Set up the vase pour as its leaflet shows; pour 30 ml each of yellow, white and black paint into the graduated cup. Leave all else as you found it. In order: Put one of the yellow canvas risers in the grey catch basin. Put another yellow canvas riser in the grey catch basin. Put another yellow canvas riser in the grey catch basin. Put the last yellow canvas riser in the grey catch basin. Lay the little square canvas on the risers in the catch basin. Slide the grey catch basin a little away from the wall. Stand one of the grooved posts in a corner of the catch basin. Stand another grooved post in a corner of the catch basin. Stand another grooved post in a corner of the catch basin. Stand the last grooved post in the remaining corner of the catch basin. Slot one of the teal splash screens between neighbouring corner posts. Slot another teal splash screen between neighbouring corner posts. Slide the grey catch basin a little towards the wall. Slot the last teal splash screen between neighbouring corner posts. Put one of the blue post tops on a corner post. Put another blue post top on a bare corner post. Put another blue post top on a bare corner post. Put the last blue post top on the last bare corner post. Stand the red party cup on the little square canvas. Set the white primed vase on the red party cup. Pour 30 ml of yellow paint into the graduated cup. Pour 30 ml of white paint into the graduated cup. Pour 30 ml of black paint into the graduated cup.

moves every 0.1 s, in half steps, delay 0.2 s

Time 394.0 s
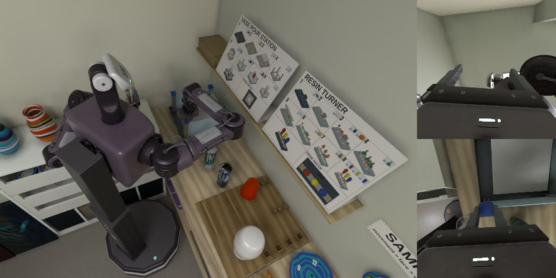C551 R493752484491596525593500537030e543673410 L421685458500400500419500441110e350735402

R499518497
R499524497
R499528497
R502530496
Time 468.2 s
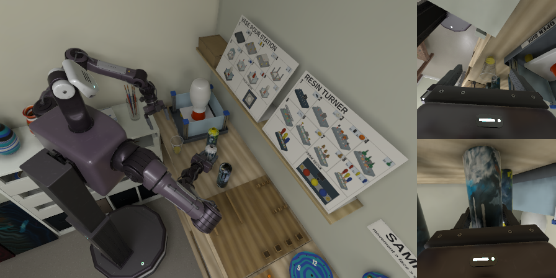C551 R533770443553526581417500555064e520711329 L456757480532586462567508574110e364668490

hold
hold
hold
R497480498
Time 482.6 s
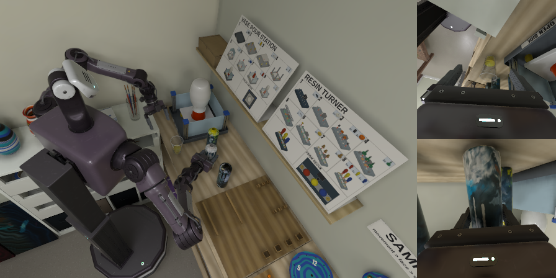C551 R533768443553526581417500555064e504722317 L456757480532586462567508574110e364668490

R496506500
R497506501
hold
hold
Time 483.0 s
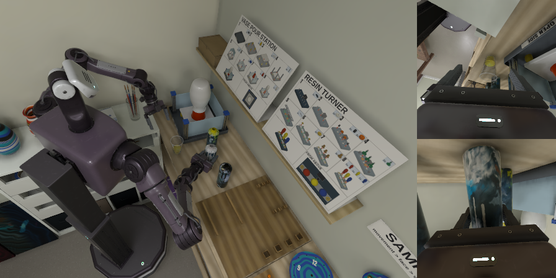C551 R533769443553526581417500555064e504722318 L456757480532586462567508574110e364668490

hold
R497500498500500500531
hold
hold
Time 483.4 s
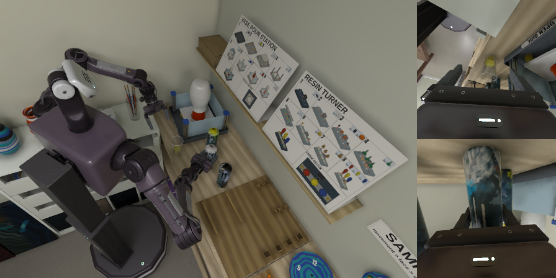C551 R533770443553526581417500555064e504723318 L456757480532586462567508574110e364668490

hold
hold
hold
hold
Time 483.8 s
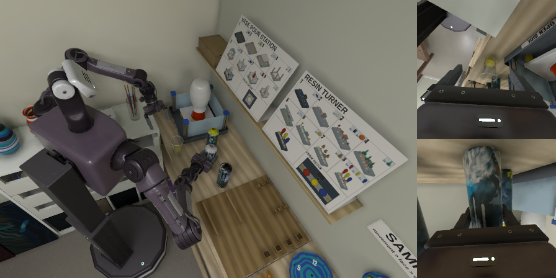C551 R533770443553526581417500555071e504723318 L456757480532586462567508574110e364668490

hold
hold
hold
hold
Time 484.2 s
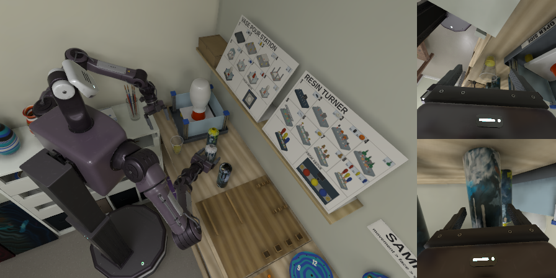C551 R533770443553526581417500555095e504723318 L456757480532586462567508574110e364668490

R485490479
R473484457
R462480441500502500500
R460474428498504499500e506452468
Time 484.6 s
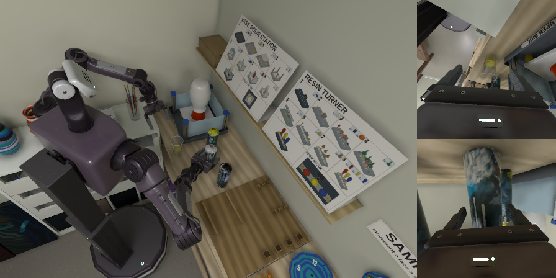C551 R531769442553526581417500555095e504721317 L456757480532586462567508574110e364668490

R468468412496514500500e507446466
R485464399493524503500e501446468
R524462397497530501500e509442478
R560468408503532499500
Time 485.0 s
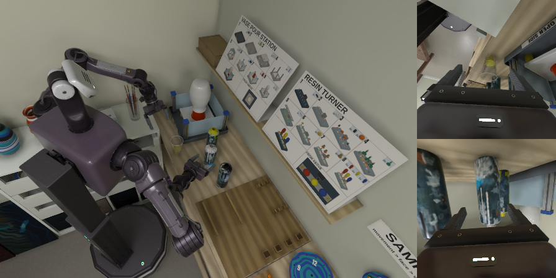C551 R524764426557528577419501559095e505710309 L456757480532586462567508574110e364668490

R569498427504530498500
R562526446505528496500
R543532473505518496500
R521526497502508497500
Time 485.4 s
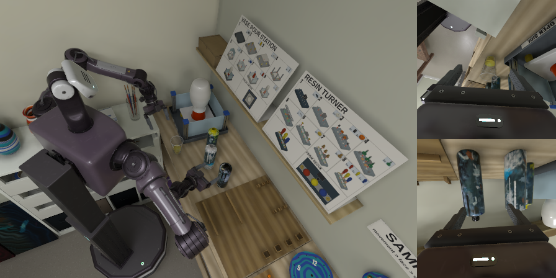C551 R533760406572529563434500575095e507699306 L456757480532586462567508574110e364668490

R510514504
hold
hold
hold
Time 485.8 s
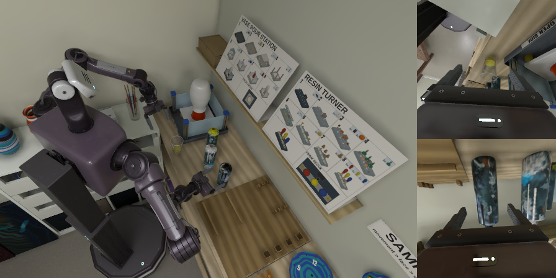C551 R540766403578525557441500580095e502707304 L456757480532586462567508574110e364668490

hold
hold
hold
R508502510
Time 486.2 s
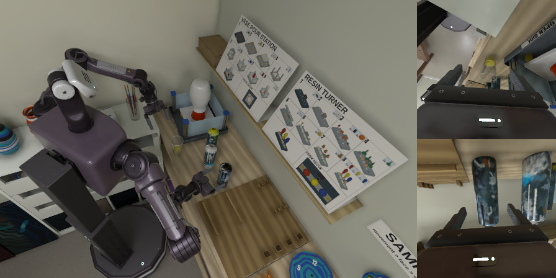C551 R540766403578526557441500580095e502706304 L456757480532586462567508574110e364668490

R521504523
R530506528
R532510527
R534510526
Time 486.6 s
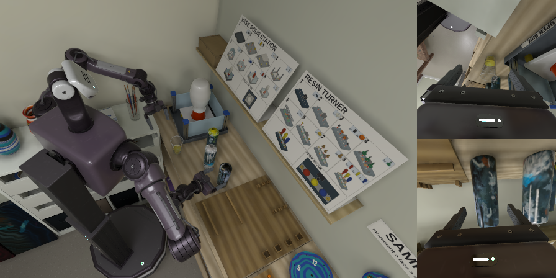C551 R543766406578526557441500580095e502708306 L456757480532586462567508574110e364668490

R532508525
R526506519
R518504513
R507502507
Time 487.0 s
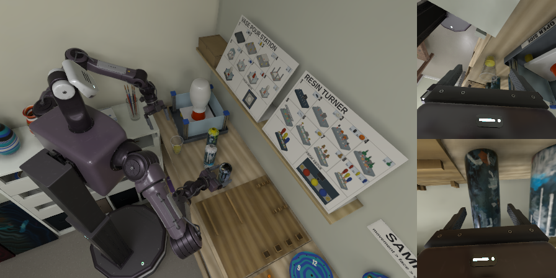C551 R551769412578526557441500581095e503712309 L456757480532586462567508574110e364668490

hold
hold
R497498498499498502460
R497498498500500500460e510494504
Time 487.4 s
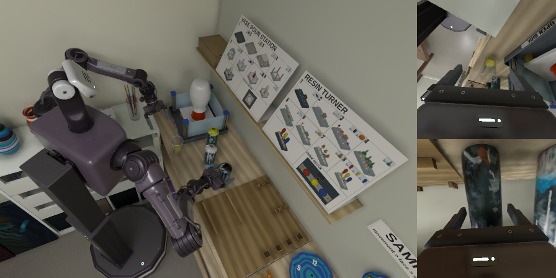C551 R554770414578526557441500580095e504713310 L456757480532586462567508574110e364668490

R498498499500500500460e506500506
hold
hold
R496496500500500500460
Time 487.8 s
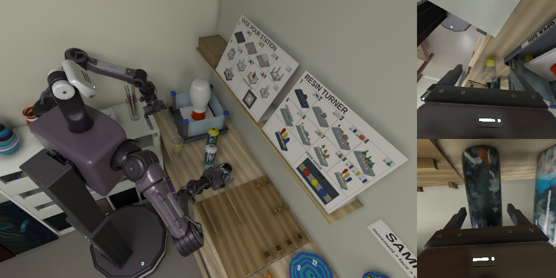C551 R554770414577526558440500580095e505712310 L456757480532586462567508574110e364668490

R496496500500500500460
R498496499501500498490
R498496499501500498490
R498498499500500500490
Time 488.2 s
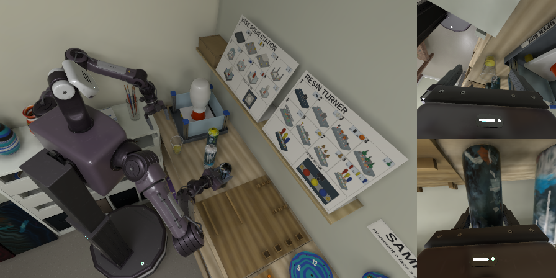C551 R553770414577527558440500580064e505712310 L456757480532586462567508574110e364668490

hold
hold
hold
hold
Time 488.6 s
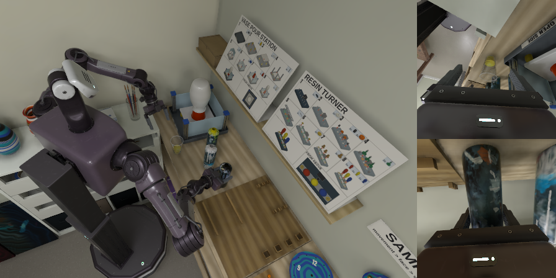C551 R554770414577526558440500580064e505712310 L456757480532586462567508574110e364668490

hold
R496496500
hold
R496498500
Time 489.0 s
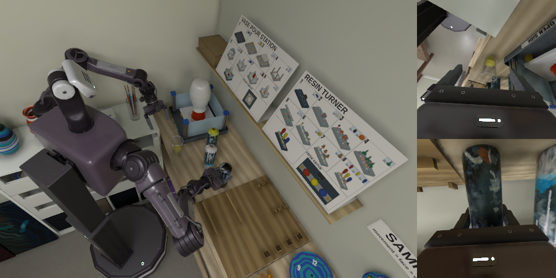C551 R554770414577526558440500580064e505712310 L456757480532586462567508574110e364668490

hold
hold
R496478500
R493460500
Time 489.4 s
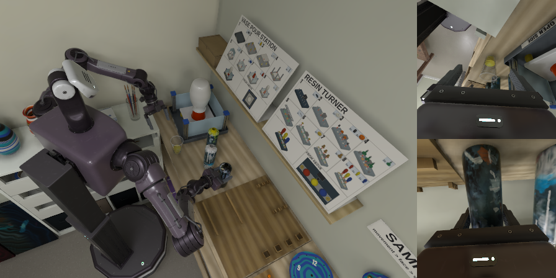C551 R553770414577526558440500580064e505712310 L456757480532586462567508574110e364668490

R472458504503494502500
R444466507508486505500
R414476510511478509500e514462492
R391486512513470513500e514466500
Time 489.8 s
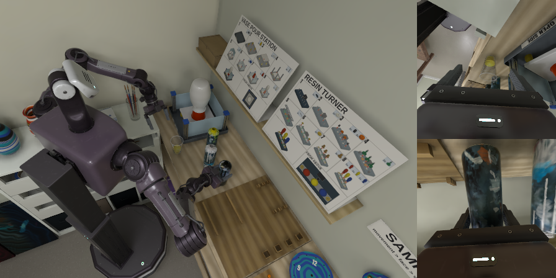C551 R551764415576527559439499579064e507707309 L456757480532586462567508574110e364668490

R381490518516466517500e512472500
R380490522514466518500e523474512
R380490529512462522500e545468537
R380490534512458526500e555462548
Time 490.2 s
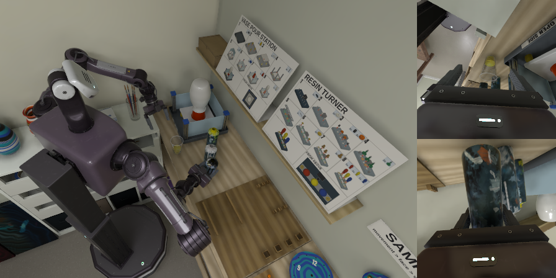C551 R529761418559527576425485564064e510699308 L456757480532586462567508574110e364668490

R383490536510456530500e544468546
R386490540509454531500
R389488542506452532500
R392488541506452532500
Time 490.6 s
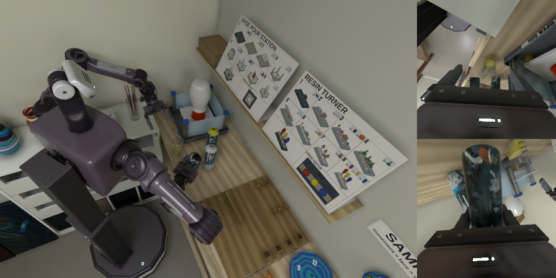C551 R503759425528528592414464537064e519692316 L456757480532586462567508574110e364668490

R399488541505452534500
R405490542502452534500
R415492546499450532500
R425492548497450531500
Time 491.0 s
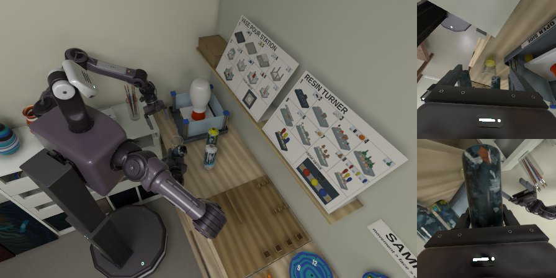C551 R480757434487526596419441504064e521692319 L456757480532586462567508574110e364668490

R442494548494452532500
R458498549492454532500
R470502540486462534500
R478504531484472533500
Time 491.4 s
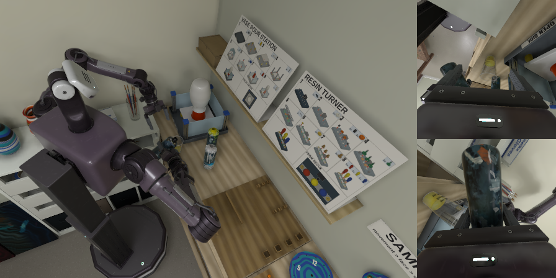C551 R464756444448519583439423479064e518707321 L456757480532587462567507574110e364668490

R486508515483484532500
R493510503482494529500
R497508498485500524500
R498506499489500517500
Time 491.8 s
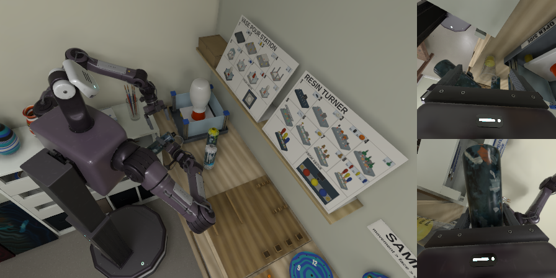C551 R459758451427511567466409478064e515721332 L456757480532586462567508574110e364668490

R500506500492500514500
R499502502493500512500
R497502501495500508500
R498500499497500505500
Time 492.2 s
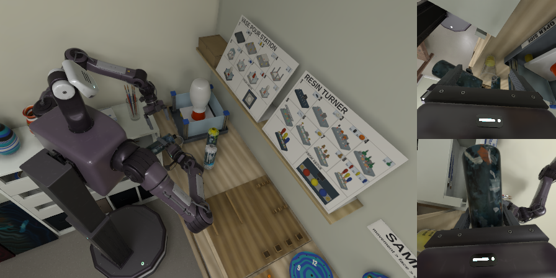C551 R459760451425506566480403486064e514724333 L456757480532586462567507574110e364668490

hold
hold
hold
hold
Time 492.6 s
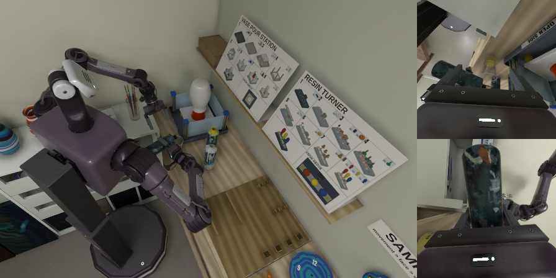C551 R459761451425505566484402489064e513725333 L456757480532586462567508574110e364668490

hold
hold
hold
hold
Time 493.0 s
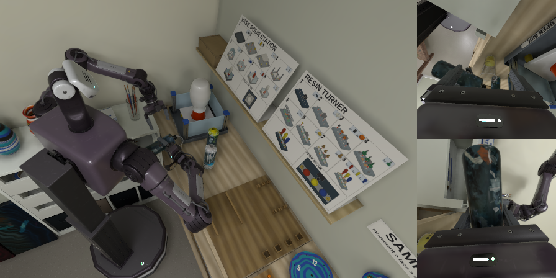C551 R459761451425505566484402489064e513725333 L456757480532586462567508574110e364668490

hold
hold
hold
hold
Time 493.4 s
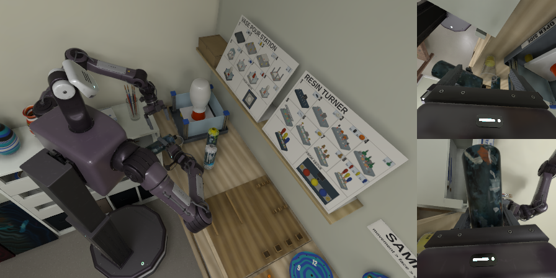C551 R459761451425505566484402489064e513725333 L456757480532586462567508574110e364668490

R493490503495500508500
R490484505490498515500
R491482504489498517500
R496484500488500516500
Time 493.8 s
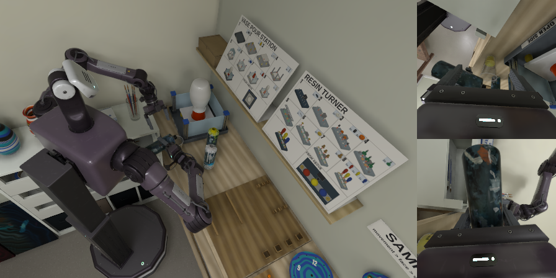C551 R459760452425504566486401491064e513725333 L456757480532586462567508574110e364668490

hold
R498494499498500503500
R498496499
R498498499501500498500
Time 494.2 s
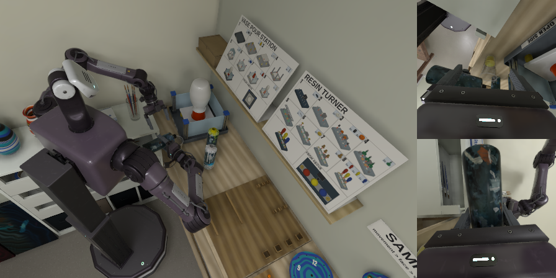C551 R458757452424502565496400498064e512726334 L456757480532586462567508574110e364668490

R498504499504500493500
R497510498509500489500
R497512498511500486500
R498512499510500485500
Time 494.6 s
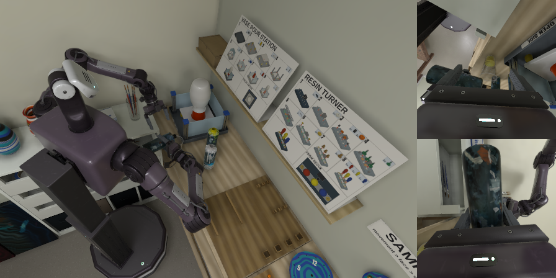C551 R458758452424502565495400497064e512726334 L456757480532586462567508574110e364668490

hold
hold
R497498498
hold
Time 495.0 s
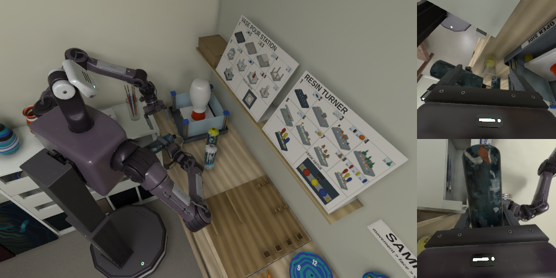C551 R458760452424505565485402490064e513726334 L456757480532586462567508574110e364668490

hold
hold
hold
hold
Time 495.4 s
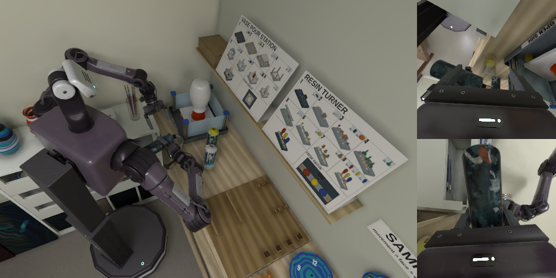C551 R458760452424505565485402491064e513726334 L456757480532586462567508574110e364668490

R498492499497500505500
R498488499494500510500
R497482498490500515500
R498478499487500520500
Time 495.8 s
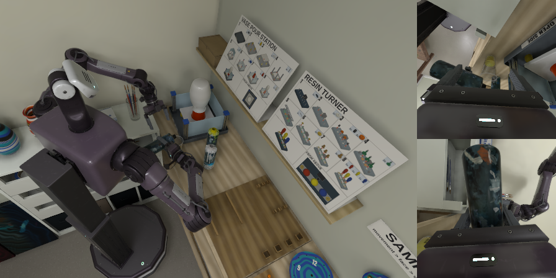C551 R458760452424504565487401492064e512726334 L456757480532586462567508574110e364668490

R498480499488500519500
R498486499492500514500e502498504
R498490499e504498505
hold
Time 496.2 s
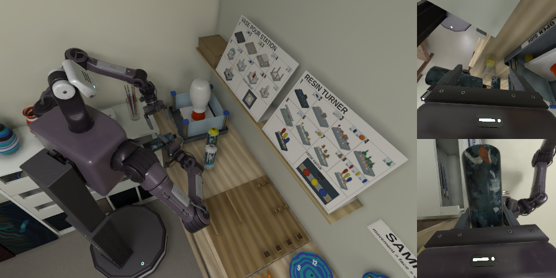C551 R458756452424500565500400500064e511727334 L456757480532586462567508574110e364668490

hold
R498498499
R497504498504500493500
R497510498508500486500
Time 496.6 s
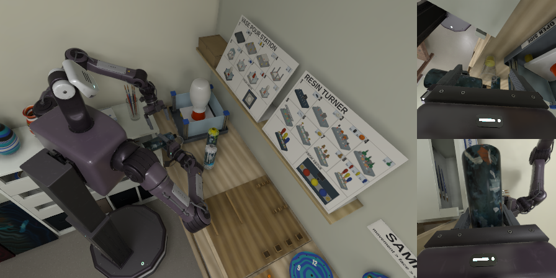C551 R458755452424499565503400502064e512726334 L456757480532586462567508574110e364668490

R497512498510500485500
R498512496508500486500
R499506497505500492500
hold
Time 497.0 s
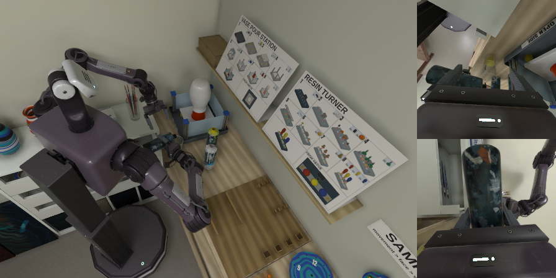C551 R458758452424502565495400496064e513726334 L456757480532586462567508574110e364668490

hold
R497498498
hold
hold
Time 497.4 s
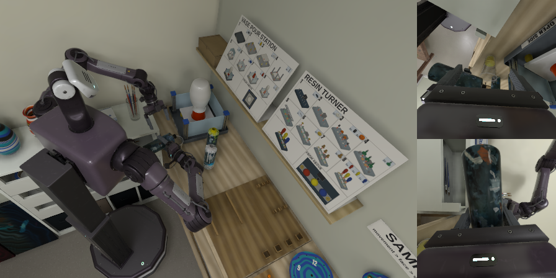C551 R458759452424503565491401494064e513725334 L456757480532586462567508574110e364668490

hold
hold
hold
hold
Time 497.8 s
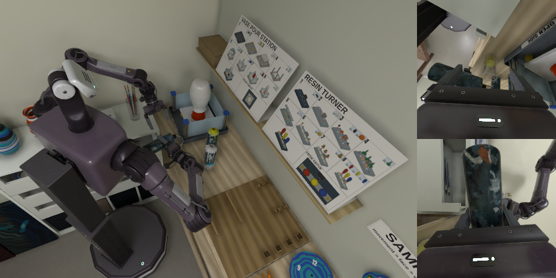C551 R458759452424503565491401494064e513725334 L456757480532586462567508574110e364668490

R498494499497500505500
R498488499493500512500
R498482499489500517500
R500478500487500520500
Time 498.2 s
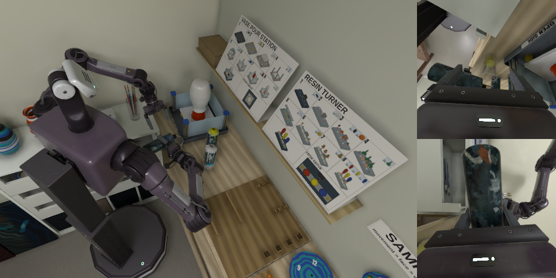C551 R458758452424503565492400495064e513725334 L456757480532586462567508574110e364668490

R500480500489500517500
R499484502493500512500
R497492501496500507500
hold
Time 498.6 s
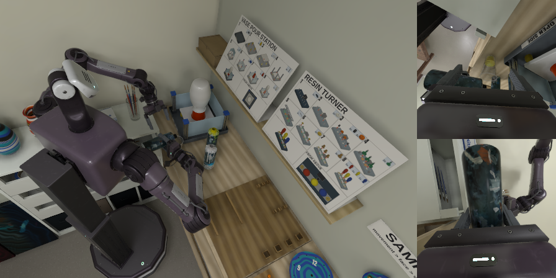C551 R458755452424498565506400504064e512726333 L456757480532586462567508574110e364668490

hold
R499498497501500498500
R498504496504500493500
R495510497507500488500
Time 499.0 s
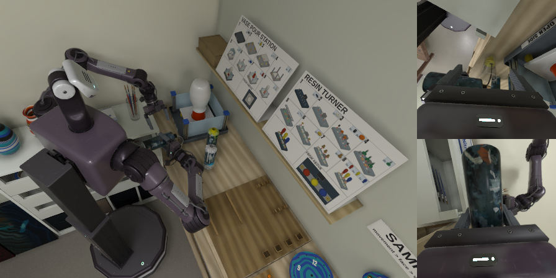C551 R458754453424497565509401506064e511727333 L456757480532586462567508574110e364668490

R495512497510500485500
R497510498510500485500
R498504499
R498500499
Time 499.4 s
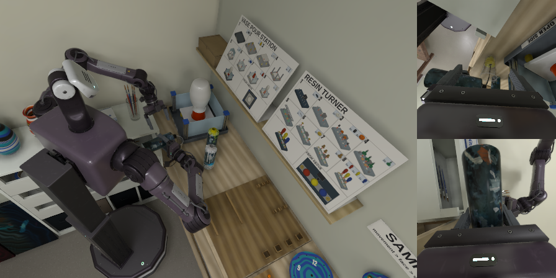C551 R458756452424500565501400501064e512726334 L456757480532586462567508574110e364668490

hold
hold
hold
hold
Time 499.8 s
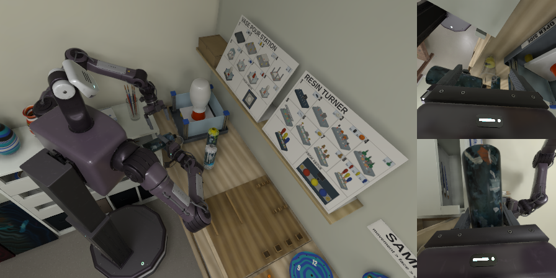C551 R458757452424501565497400498064e512726334 L456757480532586462567508574110e364668490

hold
hold
R498494499498500503500
R498490499495500508500
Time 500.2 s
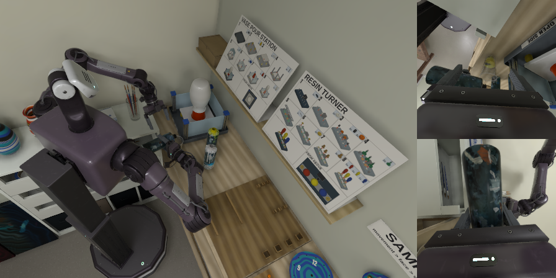C551 R458757452424501565497400498064e512726334 L456757480532586462567508574110e364668490

R498486499493500512500
R498486499494500510500
R498492499497500505500
hold
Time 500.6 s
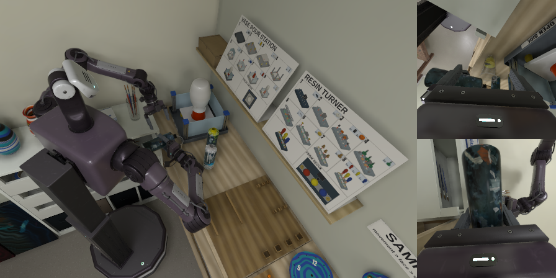C551 R458756452424499565503400502064e512726334 L456757480532586462567508574110e364668490

hold
hold
hold
hold
